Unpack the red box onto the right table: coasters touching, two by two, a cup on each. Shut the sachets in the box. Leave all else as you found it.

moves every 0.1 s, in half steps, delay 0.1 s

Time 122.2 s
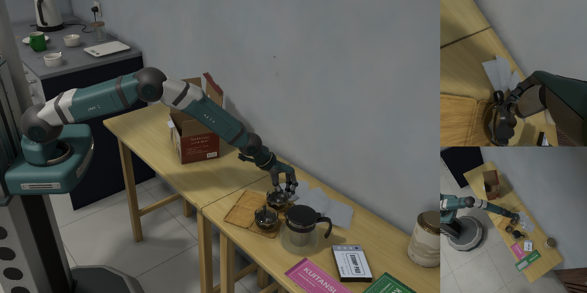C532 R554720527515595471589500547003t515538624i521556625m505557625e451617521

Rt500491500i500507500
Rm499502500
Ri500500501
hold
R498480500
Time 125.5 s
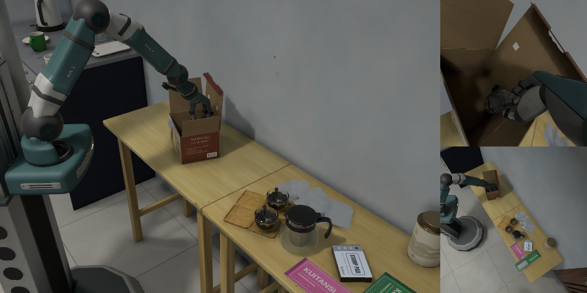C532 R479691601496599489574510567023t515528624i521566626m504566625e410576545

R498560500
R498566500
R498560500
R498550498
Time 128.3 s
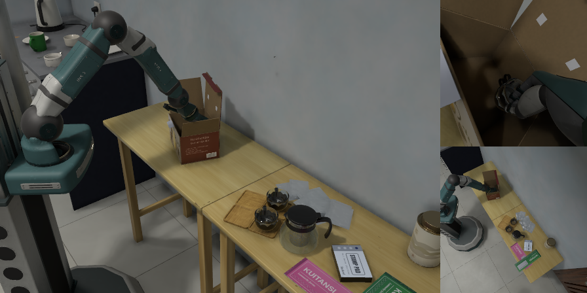C532 R478712602496599489574510567000t514537624i520551625m504554624e419586552

R489498513500496500500t503520492i500488495
R482498522500494500500
R479498530500492500500t504522491i500486494
R477500532500492500500t504524490i499484493m500495498
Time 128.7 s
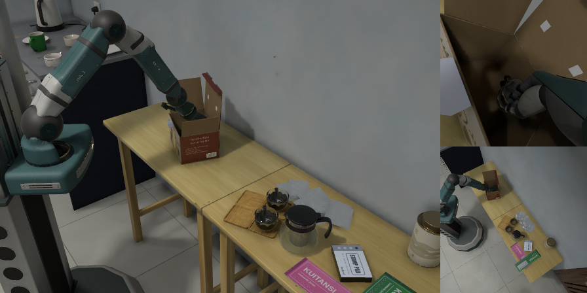C532 R476712605497599489571510569000t515538624i521551626m504553624e418586553

R474502534500492500500t503526488i498483492
R477494530500492500500i496484492m500494497
R484480522
R489460513500496500500t504525489
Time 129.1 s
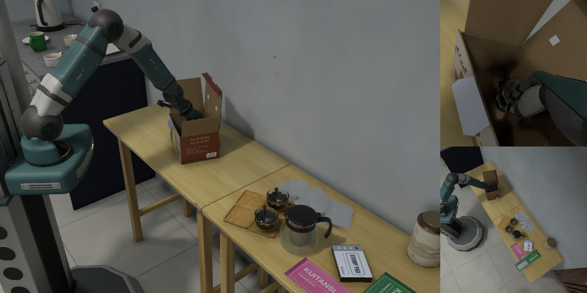C532 R471711611498599489567510573000t515538624i521551625m504553624e416586556

R493436505502498498500
R492414503504498496500
R492398503507498493500i497483492m501491496
R492390503509498491500
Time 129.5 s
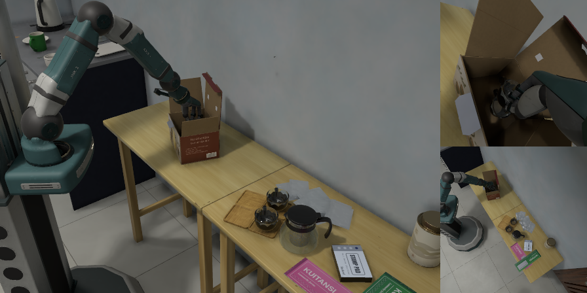C532 R470696612500600491566507574000t515539624i522551625m503555625e410580552

R492388501509500491500
R495396485509502493500
R506406458507508491500
R520432424507514493500
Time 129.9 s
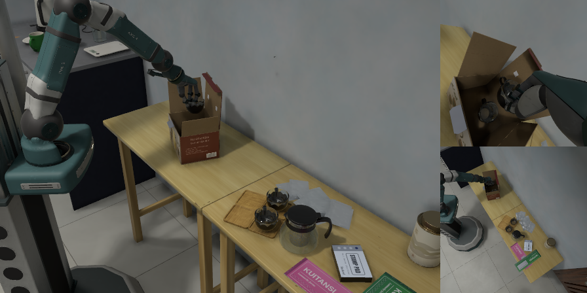C532 R469674610507600498567497574000t515539624i522551625m504555625e399569541

R533466395505522494500
R543492378502526496500
R549504374502528496500
R553514375502530496500
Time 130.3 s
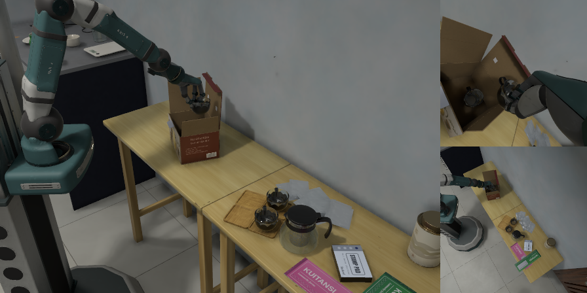C532 R476667589511599500578492562000t515539624i522551625m504555625e392564530

R561526377500530496500
R570538386500528496500
R577552397501526494500
R582562404501524494500
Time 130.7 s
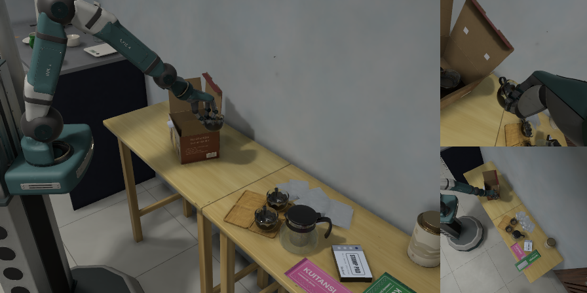C532 R488673566513599499589489545000t515539624i522551625m504555625e395564526

R582566406501524494500
R582568406501522492500
R578568405501522492500
R574568407501520492500
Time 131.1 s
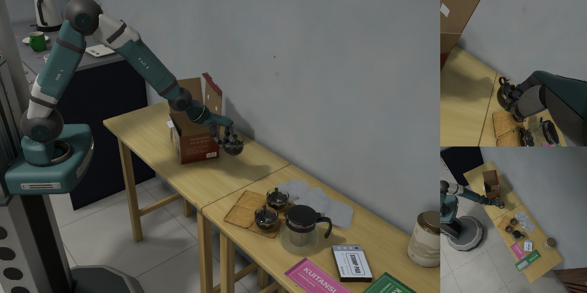C532 R505686548517598497594484530000t515539624i522551625m504555625e411571525

R570570409501520492500t505524490i497482491
R556578427501516494500
R533586455
R514572479
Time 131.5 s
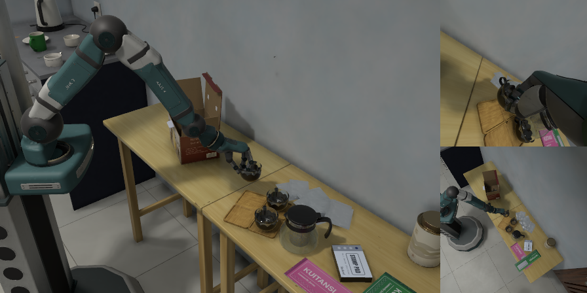C532 R517701533520598496596481518000t515539624i521551625m504554625e427582521

R505538492
R500510496500500498500
R498500498
hold
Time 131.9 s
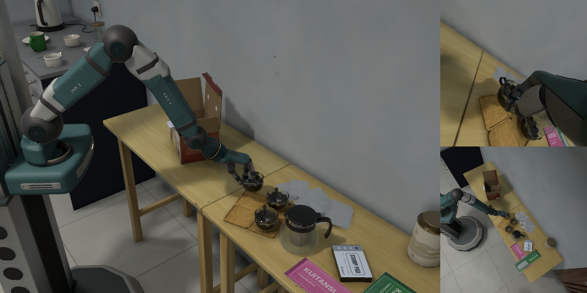C532 R518708531521598495596480517000t515538624i521551625m504554625e433588520

R500510500
R500530500
R500544500
R500546500
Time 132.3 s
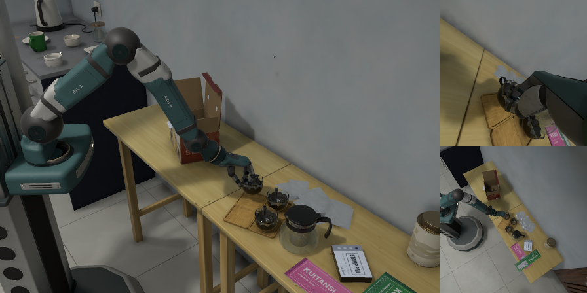C532 R518712531521598495596480517000t515538624i521551625m504554625e435590520

R500536500
R500524500
R500514500
hold
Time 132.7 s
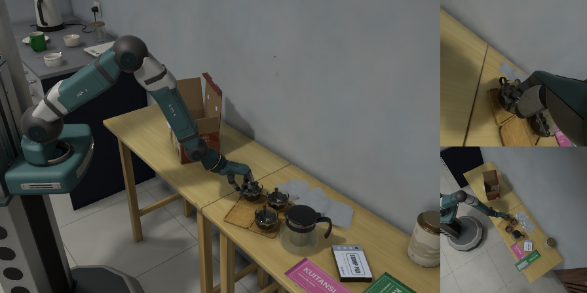C532 R518719531521598495596480517000t515538624i521551625m504554625e439595521

hold
hold
Rt505522491i498484492m501493496
Rt502510497i499492497m500497498
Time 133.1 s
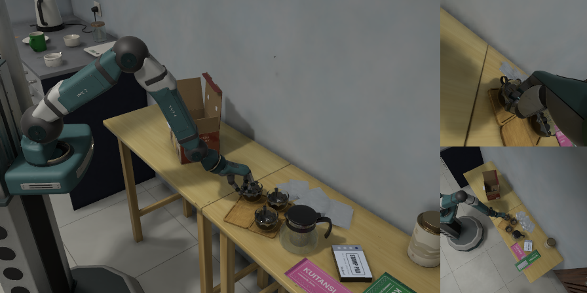C532 R518719531521598496596480517000t515538624i521550625m504554625e439595521

Rt500499500i499501500m500501500
Rt500498500i499503500m499503500
Rt500496500i500504500m500504500
Rt500489500i500515500m500511500
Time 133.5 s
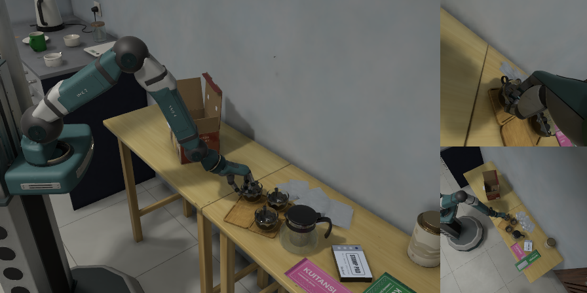C532 R518720531521598495596480517004t515536624i521553626m504556625e439596521

Ri500517500m500509500
Rt500495500i500510500
Ri500502500
hold
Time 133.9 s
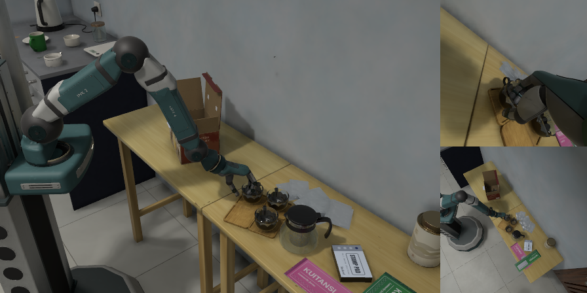C532 R518720531521598495596480517024t515527624i521567626m504566625e439596521

R500498500
R500472502i500499500
R498436504
R482414522502496502500
R461412550501492506500
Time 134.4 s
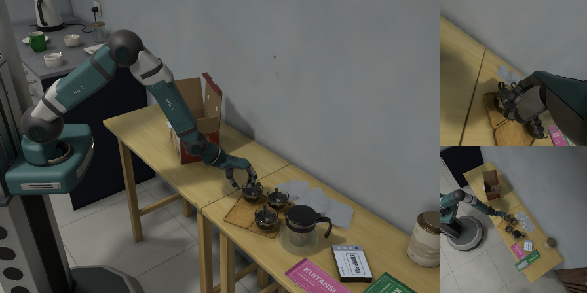C532 R518711532521598496596480518023t515527624i521566626m504566625e436591521

R444420573501488510500
R435426584503486510500
R431430587503484510500
R427430589503484512500
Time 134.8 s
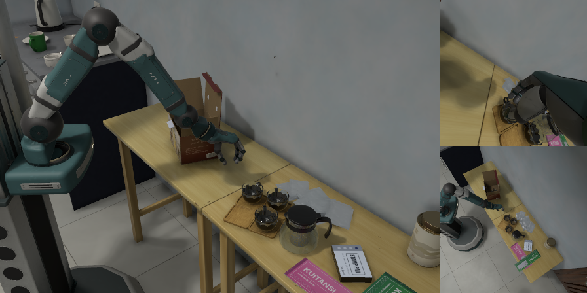C532 R506695546515599499595485526023t515527624i521566626m504566625e421578524

R425430589501482512500
R425432589501482512500
R428438595501480512500
R431448606501478512500
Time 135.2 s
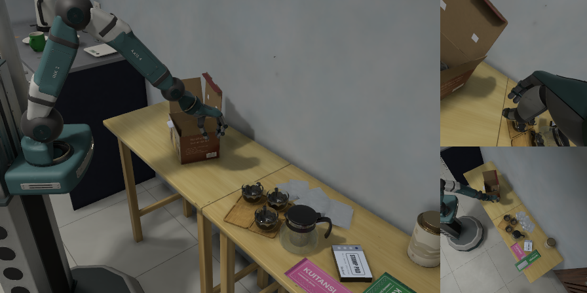C532 R490680564508600501592493538023t515527624i521566626m504566625e405568527

R438464616499476512500
R445478625499476510500
R452490632499476508500
R456498634499476508500
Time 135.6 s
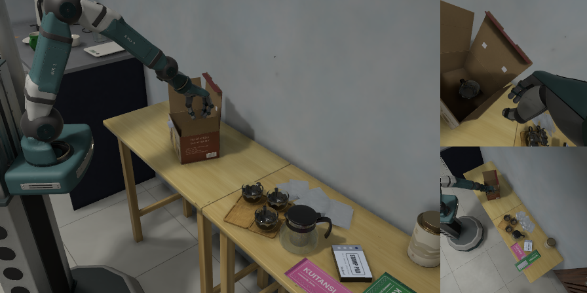C532 R478673587500600501585499553023t515527624i521566626m504566625e397566530

R461518623499478508500
R467544605499482506500
R479572570
R489590533502496502500
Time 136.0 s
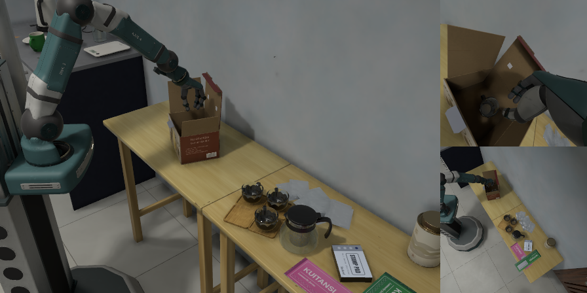C532 R471679609496600499577504564023t515527624i521566626m504566625e401570541

R495572510
R498534504
R498508502
hold
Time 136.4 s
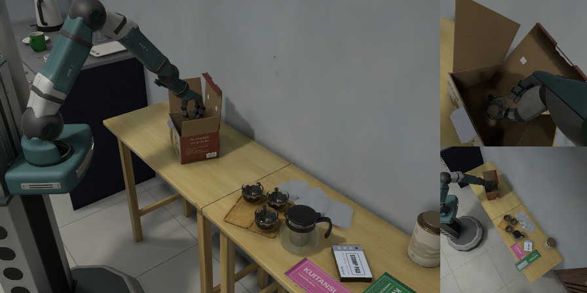C532 R470691612495600499576504565023t515527624i521566626m504566625e407576548

hold
R502520498
R503546494
R503564492498500500500
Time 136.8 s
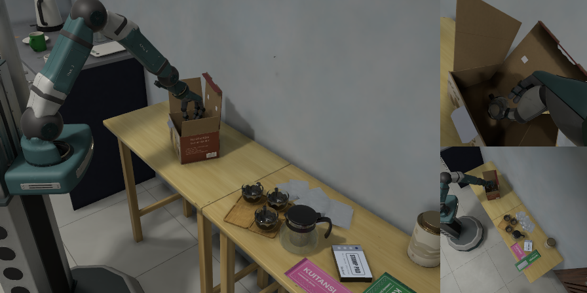C532 R470693612495600499576504565023t515527624i521566626m504566625e407576548

R503568490
R503568490500500498500
R503568492500500498500
R503560494
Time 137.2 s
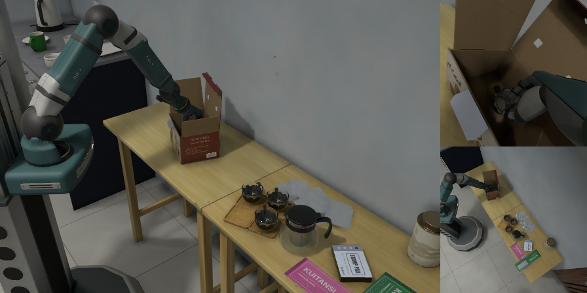C532 R471708610496600499576504565023t515527624i521566626m504566625e413583553

R502550496
R500542496
R500536498
R500522500
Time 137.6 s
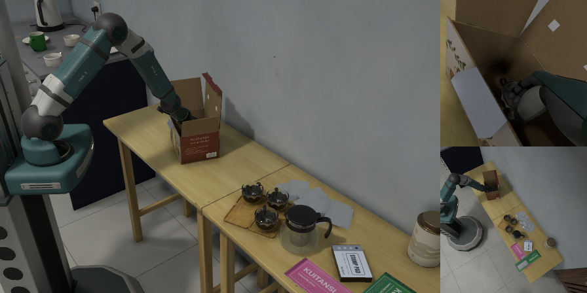C532 R471718609496600498576504565023t515527624i521566626m504566625e418589557

R500508500
hold
hold
Rt500503500i500497500m500498500
Rt500505500i500494500m500495500
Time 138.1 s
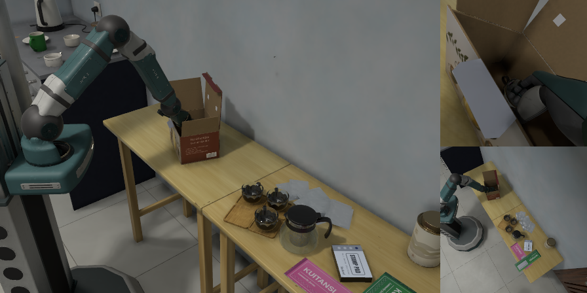C532 R471720609496600499576504565023t515528624i521566626m504566625e420591558

Rt500505500i500494500
Rt500505500i500494500m500495500
Rt500504500i500494500m500495500
Rt500504500i500494500m500495500
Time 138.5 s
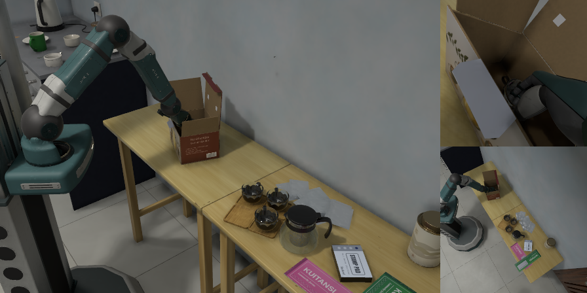C532 R471720609496600499576504565011t515533624i521558626m504560625e420591558

Rt500505500i500493500m500495500
Rt500505500m500495500
Rt500500499i500498499m500495500
Rt501507497i499493497m500498499
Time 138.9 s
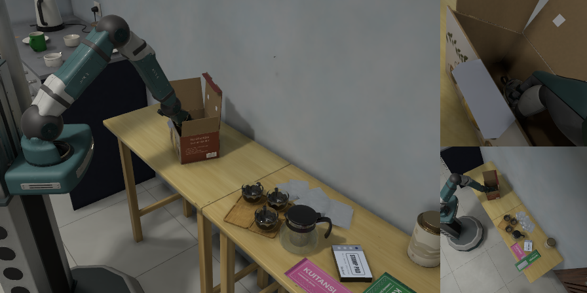C532 R471720609496600499576504565002t515536625i522553627m504554626e420591558

Rt502518493i499487494m501497497
Rt503528489i498485493m501495496
Rt504529488m501494497
Ri496489495
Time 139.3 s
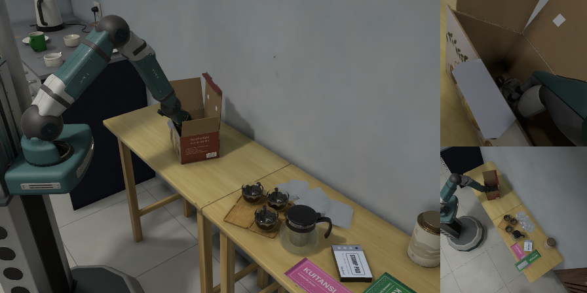C532 R471720609496600499576504565000t514535625i525547624m505553625e420591558

Rt503522492i495496498m500496498
Rt504522491m499495497
Rt505519493i500490495
Rm500494497
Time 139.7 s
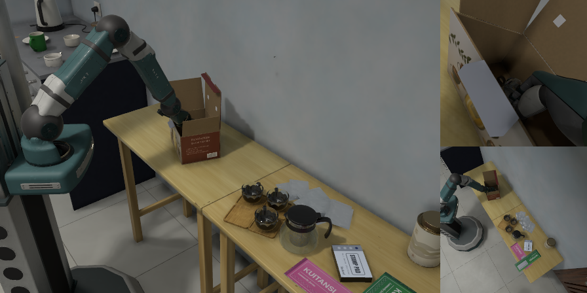C532 R471720609496600499576504565000t514538624i521551626m504554625e420591558

R500496500
R500478500
R500454498
R498426500500500498500
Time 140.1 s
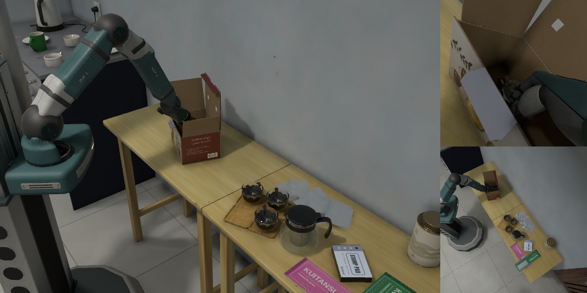C532 R471717609496600499576504565000t514539624i519552626m504554625e419590558

R496408500502498496500t504517494i500486495
R494396501505498494500t504518493i500485494
R494390501505498494500t504520492i500483493m500494497
R494388503507500495500t505522490i500481491m500493496
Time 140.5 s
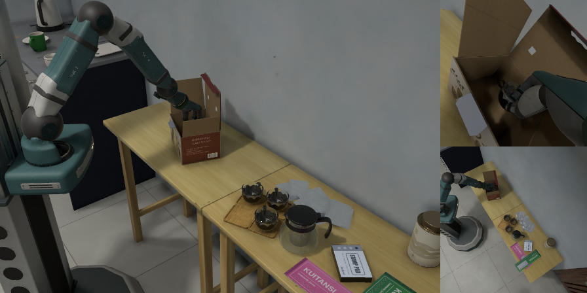C532 R470698609499600501576500565000t515540624i518552626m504554625e411579551

R494390501507500495500t505523489i501481491
R497392490505500494500
R503398470505504494500i497482492
R517428435505514494500
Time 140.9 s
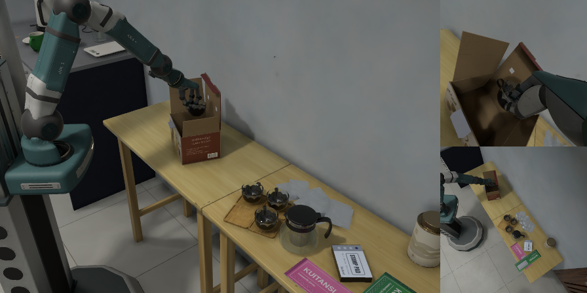C532 R470675608504600505576494565000t516539624i523551626m504554624e399569540

R530462401505522494500
R540488379502526496500
R545500374500528498500
R547512374500528498500
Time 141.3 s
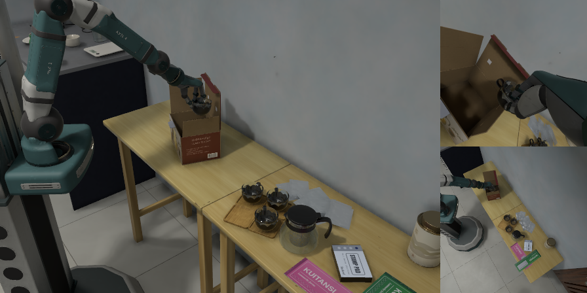C532 R476667588508599507585490552000t516539624i523551626m504554624e391564529

R549522374500530496500
R551536376500530496500
R552544379500528496500
R554552381500528496500
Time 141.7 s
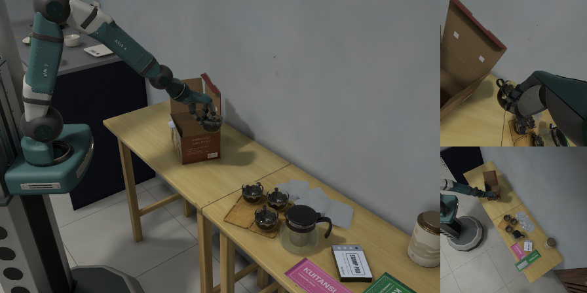C532 R485672564511599507593487534000t516539624i523551626m504554624e393564524

R554556383501528494500
R552558383501526494500
R548558382498526496500
R544560380498526496500
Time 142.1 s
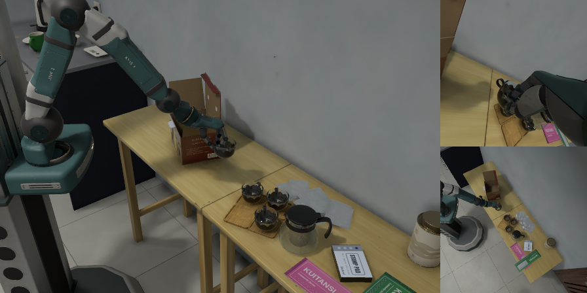C532 R496683541515599505598484515000t516539624i523551626m504554624e404567521

R540560379499526494500
R540560383499524494500
R535564395498522496500
R523576428498514498500
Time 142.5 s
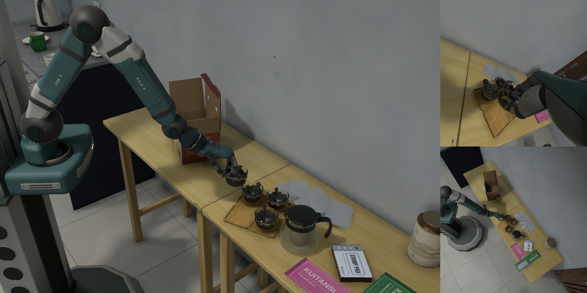C532 R505695518519598502598481498000t516539624i523551626m504554624e417574515

R510582461498508498500
R504556482
hold
Rt502522491i496484492m500494497
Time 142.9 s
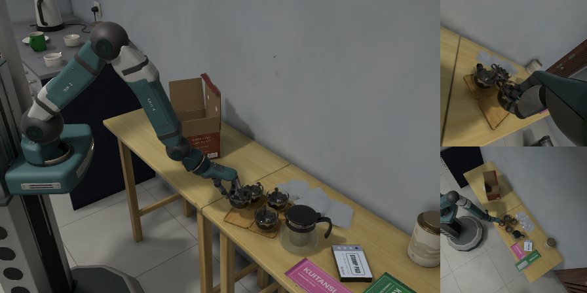C532 R507708511520598500598480493000t516539624i523551626m504554624e429583511

Rt502517494i497487494m500495498
R500504500
R500520500t502519493
R500538500
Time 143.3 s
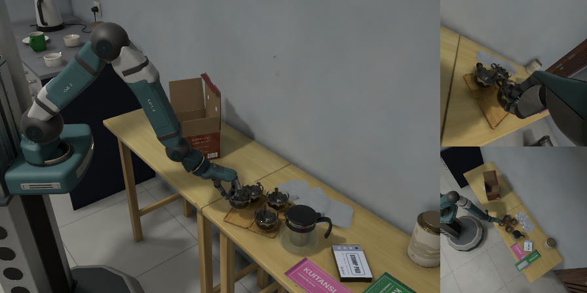C532 R507709511520598500598480493000t516538624i523551625m504554625e429584511

R500546500
R500542500
R500530502
R500520502
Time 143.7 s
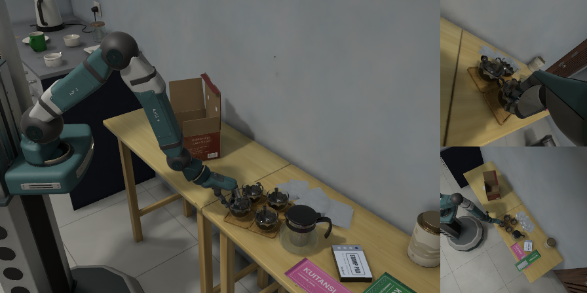C532 R507718511520598500598480493000t516538624i522551626m504554625e435590511

hold
hold
hold
hold
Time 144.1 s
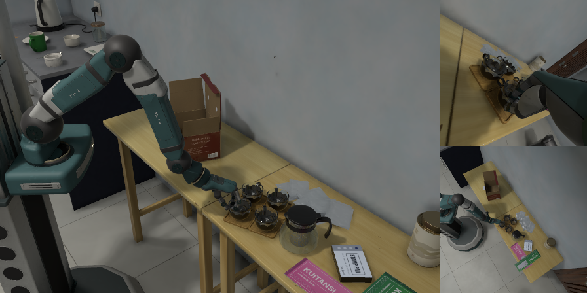C532 R507720511520598500598480493000t516538624i522551626m504554625e436591511

Rt501509497i498494498m500498499
Rt501500500i500499500m500499500
Rt500498500i500502500m500502500
Rt500496500i501506501m500504500
Rt499490500i501513500m500510500
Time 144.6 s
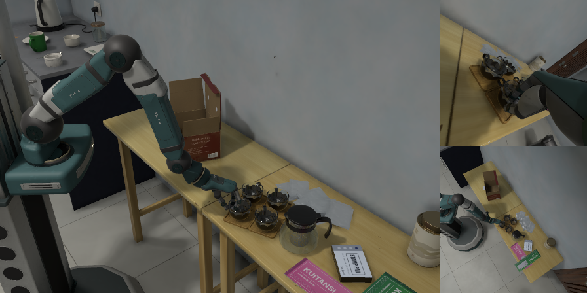C532 R507719511520598500598480493002t516536624i522552626m504554625e436591511

Rt499489500i500517500m500511500
Rt499495500i499509499m500507500
Ri499502499
Ri499498499
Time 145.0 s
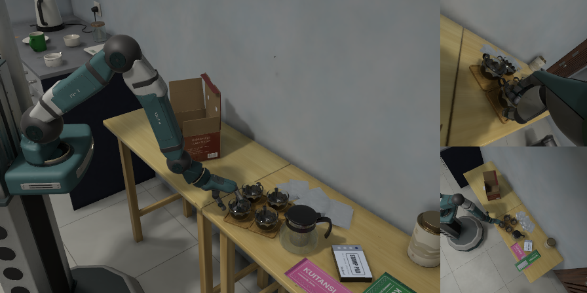C532 R507719511520598500598480493025t515527624i522567626m504565625e436591511

hold
R500486500
R500458500
R498436500
R496424500500500502500
